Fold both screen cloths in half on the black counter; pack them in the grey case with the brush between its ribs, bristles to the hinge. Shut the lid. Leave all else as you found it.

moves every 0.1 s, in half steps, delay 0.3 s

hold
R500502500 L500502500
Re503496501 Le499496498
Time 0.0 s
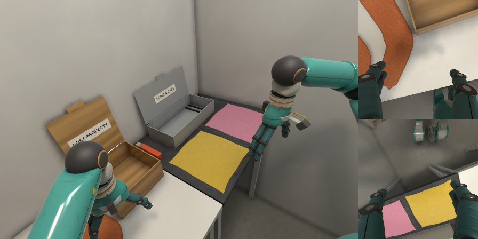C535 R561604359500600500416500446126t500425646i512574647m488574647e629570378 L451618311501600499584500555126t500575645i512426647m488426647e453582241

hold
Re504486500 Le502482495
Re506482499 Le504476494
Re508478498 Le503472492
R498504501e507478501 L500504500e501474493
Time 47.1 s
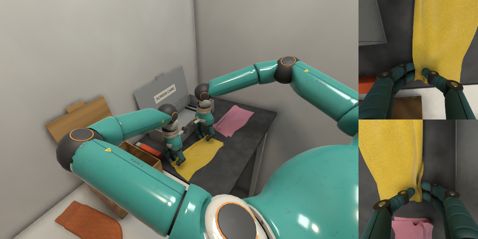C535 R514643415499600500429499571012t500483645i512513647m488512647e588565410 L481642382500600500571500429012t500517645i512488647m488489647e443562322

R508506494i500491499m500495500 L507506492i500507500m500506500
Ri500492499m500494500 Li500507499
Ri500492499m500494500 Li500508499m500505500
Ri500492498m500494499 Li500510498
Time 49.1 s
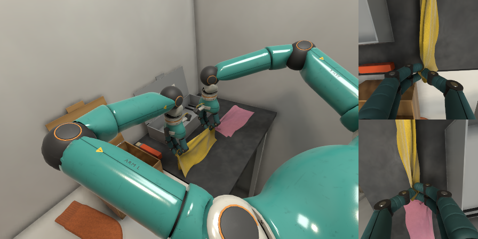C535 R518624411496600503429495571000t500487644i512500645m488501646e595554408 L485623378496600504571506429000t500514644i512500645m488500646e443554317

hold
R509476536502496504500 L515476530502496504500
R517452570506490508500 L527452560506492508500e539472552
R524440584507490510500 L536440574507490510500e548464557
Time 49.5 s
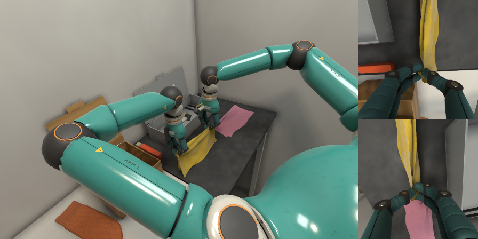C535 R518623412496600504429495570000t500487644i512500645m488501646e595553408 L485623379496600504571506430000t500514644i512500645m488500646e443554317

R523442582509490509500 L535440572507490510500e553468557
R518442581509490509500 L532442569509490509500e555472553
R512446583509490509500 L526448572509490509500
R492464584510492511500 L504466576510492511500
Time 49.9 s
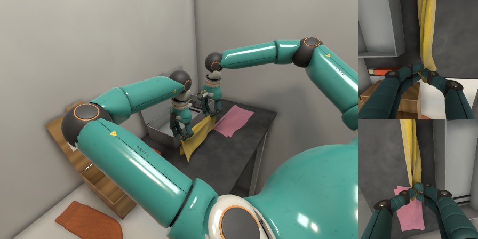C535 R523611430489599509425486564000t500487644i512500645m488501646e602551409 L492610395489599508575514435000t500514644i512500645m488500646e453548329

R467490583510494511500 L475488577510494511500
R443516575510496511500e442524495 L448514570510496511500
R431532563509498509500e428536491 L433534562510498511500
R433544553510500511500e429542493 L432548552510500511500i500507496
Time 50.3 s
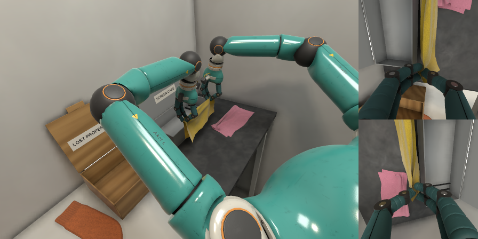C535 R519605448480597514423476559000t500487644i512500645m488501646e601553410 L491604411481597514577524441000t500514644i512500645m488500646e462546339

R438556546510500511500 L440556545510502511500
R451560540510500511500 L450562538510502511500
R458566532511500513500 L458568532510500511500
R469568527511502513500 L468568525510500511500
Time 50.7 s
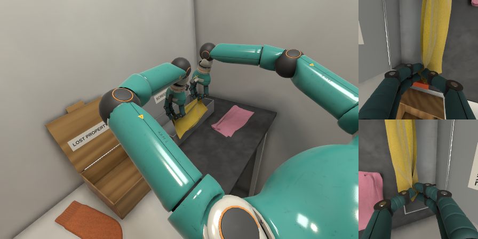C535 R505616459473594519424467557000t500487644i512500645m488501646e586562408 L477615422473594520575533443000t500514644i512500645m488500646e462551342

R474568520510502511500 L475568521510500511500
R479564517510500511500 L481564516508500512500
R480558514511500513500 L484558512509500513500e503522510
R481546516511500513500 L482546513511500513500e504514509
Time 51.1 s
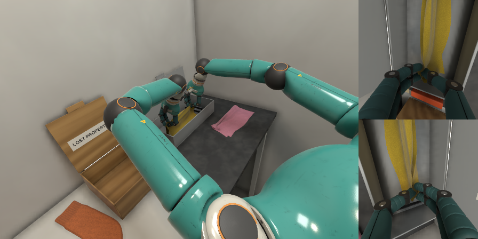C535 R499628464467591525428458555000t500487644i512500645m488501646e581572408 L470628427467591525572542445000t500514644i512500645m488500646e461559345

R481534516508500512500 L478532515510500511500
R487518511506500508500 L486518512506500508500
hold
R501500502
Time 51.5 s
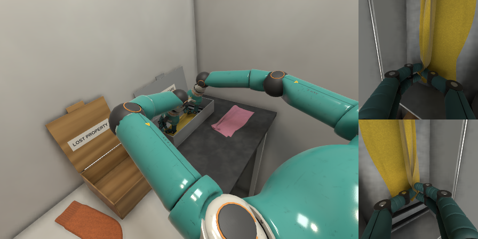C535 R494639467459586531432449552000t500487644i512500645m488501646e581579409 L466638430459586531568552448000t500514644i512500645m488500646e462563347

hold
hold
hold
R498500501
Rt500507497i500497497m500497497 L498498501t500491497i500502499m500504497
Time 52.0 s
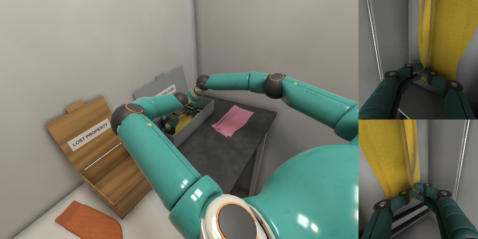C535 R493639467458585532433447551000t500487644i512500645m488501646e582580409 L465639431457585532567553449000t500514644i512500645m488500646e462564348

R496498502t500501500i500508500m500508500 L496498502t500498500i500491501m500492500
R497498504t500495501i500516501m500515501 L495498503t500504501i500484501m500484500
R497496504t500493502i500516501m500515501 L496498502i500484501m500484500
R500490500t500496502i500510501m500509501 L500490500t500503501i500492501m500491501
R506458495499500498500t500495501i500508501m500507501e509466500 L509458496499500498500t500505501i500493501m500492501
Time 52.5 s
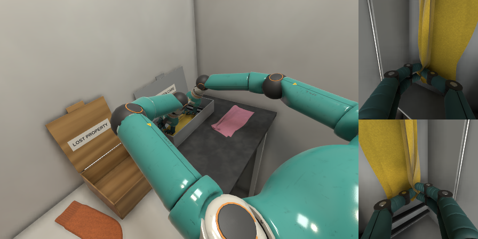C535 R493639468458585532433447551000t500488644i512504645m488505645e581580409 L465638431457585532567553449000t500513644i512496645m488496646e462564348

R518422487496500497500 L518422487498500496500t500504500
R531408476496500496500 L531408478497500495500m500497500
R545418469494500492500i500501500m500502500 L544418472494500492500
R564438480489500487500 L564438482489500487500
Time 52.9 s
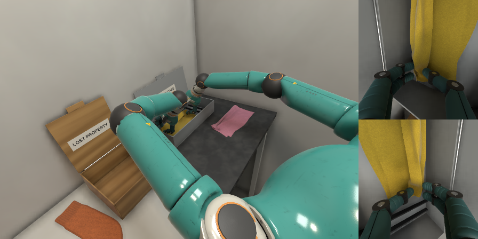C535 R494630467458585532432448552021t500480646i512519647m488518647e583574409 L466630430458585532568552449021t500520646i512482647m488481647e462559346

R581460493486500485500 L581460493488500484500
R592484506485500483500e547480510 L592484506486500485500
R597500515487498482500e546486508 L597498515485500483500
R597506517487498482500e543496510 L598506518487500482500
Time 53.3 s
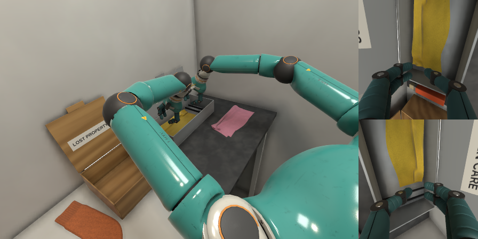C535 R508616463466590526428457555024t500479646i512520647m488520647e594564411 L480616426466590526572543446023t500521645i512480647m488480647e465552345

R597506517485500483500e536496509 L598508518487500482500
R598506518484500481500 L598506518487500482500
R598506518486500480500 L598506518486500480500
R596506517487500482500 L596508517487500482500
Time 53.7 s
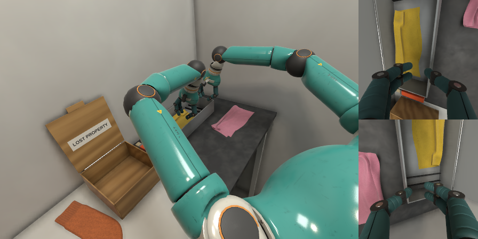C535 R526616465476596518424470557024t500479646i512520647m488520647e604562413 L498616429476596518576529442023t500521645i512480647m488480647e478555355

R596508517487500482500 L597508517487500482500
R598508518486500480500 L598506518487502482500
R591506517487500482500e512502501 L591506517488500484500
R556504510492502488500 L556506510493500490500
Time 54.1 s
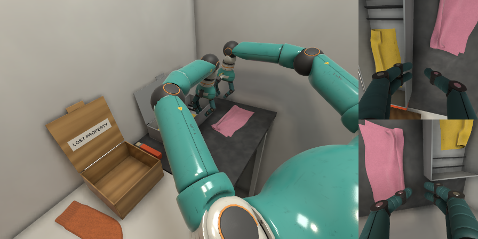C535 R548618469489599507421487559024t500479646i512520647m488520647e610563414 L520618432490599507579512440023t500521645i512480647m488480647e494560363

R519500502
hold
hold
hold
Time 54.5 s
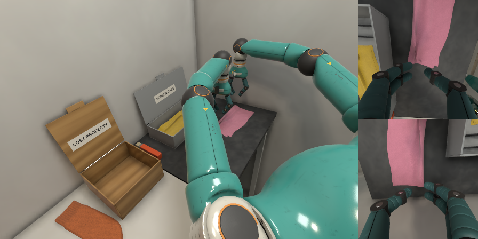C535 R564619472500600500420500560024t500479646i512520647m488520647e612563415 L536619435499600500579500439023t500521645i512480647m488480647e508565366

hold
R495540507500504500500 L489538514500506500500
R489578514500510500500 L478578527500510500500
R488596517500512500500 L475594530500512500500
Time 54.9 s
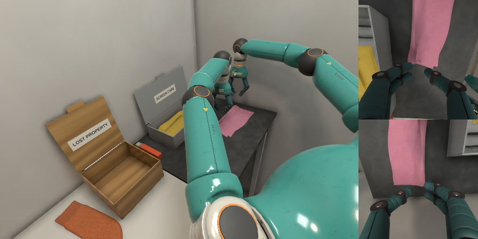C535 R563619472500600500420500561024t500479646i512520647m488520647e612563415 L535619435500600500580501439023t500521645i512480647m488480647e507565366

R491582513500510500500 L478582524500510500500
R496566504500506500500 L490566512500506500500
R499550503t500504500i500496500m500495500 L497550504t500496500i500505500m500504500
R500528500t500505500i500495500 L500528500t500495500i500506500m500505500
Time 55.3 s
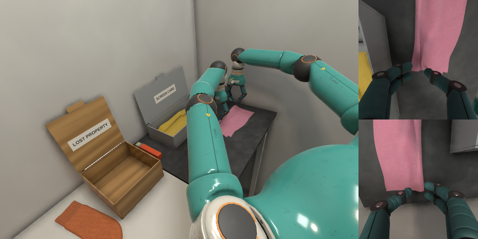C535 R561634475500600500425500566024t500479646i512520647m488520647e608573416 L531634440500600500575500434023t500521645i512480647m488480647e512576368

R503510496t500505500i500495500m500494500e507496501 L504510498i500506500m500505500
R504502496t500500499i500495500m500494500e511488499 L503504496t500501500i500506500m500505500
R505502497t500498500i500495500m500494500e511492499 L504504498i500506500m500505500
R504502498i500495500m500494500e509498500 L505504497i500506500m500505500
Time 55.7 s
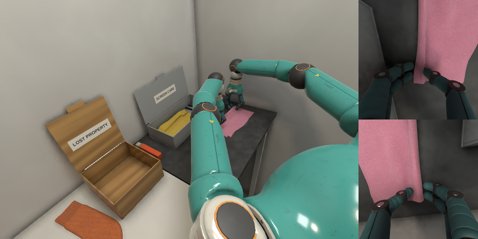C535 R561643475500600500426500567016t500483646i512516647m488516647e608576417 L530642441500600500574500433016t500517645i512485647m488484647e512580368

R504502496i500495500m500494500 L506504495i500506500m500506500
R506502495i500495500m500493499 L508504494i500507499m500506500
R507502496i500495500m500493499 L508506494i500508499m500506500
Ri500495500m500493499 Li500508499m500506500
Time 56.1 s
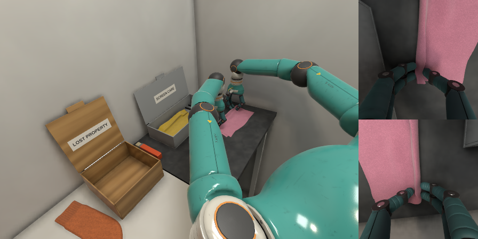C535 R562643474500600500426500567011t500482645i512510647m488510647e610575417 L531642440500600501574501433012t500518645i512488648m488490647e510580368

Ri500494500m500495500 Li500508499m500506500
R500502500i500494500m500496500 L504506496i500509498
Rt500504499i500497498m500498499 Lt500497499i500507497m500503498
Rt500510497i500493496m500494497 Lt500491497i500509495m500507496
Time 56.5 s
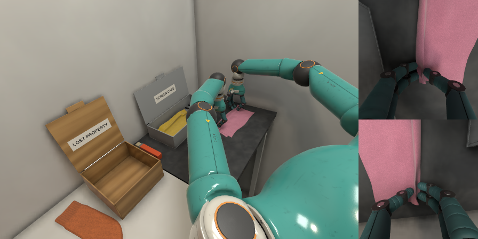C535 R563643473500600500426500567004t500482645i512505647m488503647e612574417 L531642440499600501574501433008t500519645i512491649m488497647e509579368

Rt500515494i500490494m500490494 Lt500485495i500512494m500510494
Rt500514495m500490495 Lt500486495i500511495m500511495
R500496500i500491496 L502498499m500510495
R502480499 L504482498
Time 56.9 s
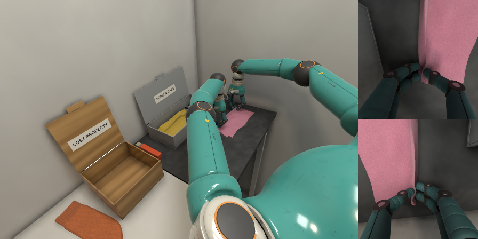C535 R563643473500600500426500567000t500485644i512501646m488501646e612574417 L532642439500600500574500433000t500515644i512498645m488500646e509579368

R504462496501500502500 L504464496
R507444492502500504500t500513494i500490495 L507444492504500503500t500489495i500508496
R511434490504500504500m500489494 L510432488504500504500
R513432489504500504500 L512430488504500504500
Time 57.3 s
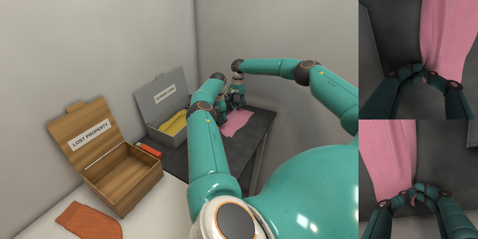C535 R563640473500600500426500567000t500486645i512501646m488501646e613572417 L532640439500600500574500433000t500513644i512501645m488501645e509577368

R511440490504500504500 L511440490503500505500e502456490
R506466495 L506466495e505472493
L502488499
hold
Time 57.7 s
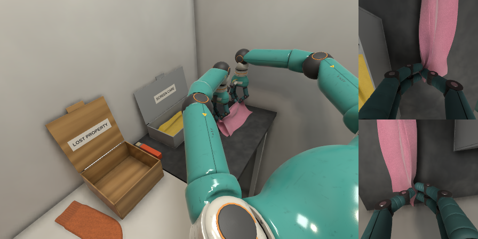C535 R566625471496600503426495567000t500486645i512501646m488501646e621565415 L534625437496600503574505433000t500513644i512501645m488501645e507567367

R500504500
hold
hold
hold
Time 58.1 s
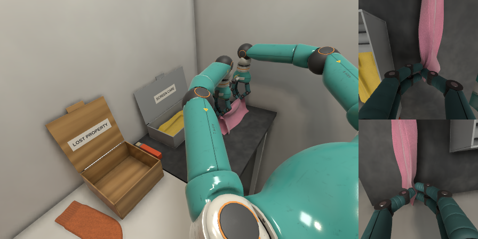C535 R566624471496600504426495567000t500486645i512501646m488501646e621563415 L535624437496600503574505433000t500513644i512501645m488501645e507566366

hold
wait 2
R467482478502498504500 L471482477504498503500
R434464457504496507500 L441464453505496506500
R416452443505494506500 L421452439507494505500
